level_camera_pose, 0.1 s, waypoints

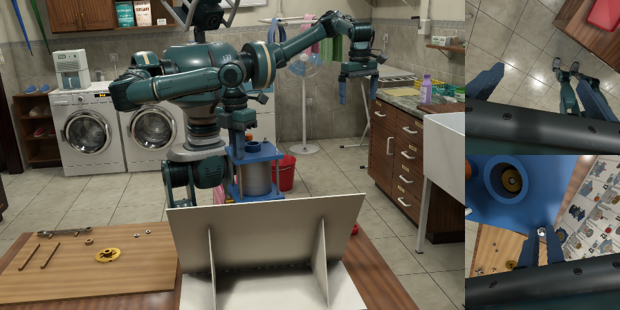R -8 354 1043, 0 100 0, 66 0 -75, 12. L 395 295 1353, 0 100 0, -92 0 -39, 110. Base. Camera 1463, -2 33 95, 100 6 0
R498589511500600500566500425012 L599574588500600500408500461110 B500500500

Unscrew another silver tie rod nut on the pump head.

R498589511500600500583500444000
